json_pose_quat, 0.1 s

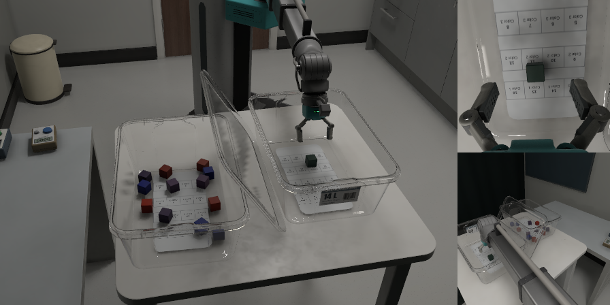R 626 -736 828, 24 -27 -93, -72 -69 1, 70. Camera 1028 -1743 1578, -45 66 -60, 83 56 0
{"arm": {"position": [0.626, -0.736, 0.828], "rotation": [0.077, 0.904, -0.387, 0.168], "gripper": 0.070}}

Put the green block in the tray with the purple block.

{"arm": {"position": [0.626, -0.735, 0.800], "rotation": [0.079, 0.903, -0.386, 0.171]}}
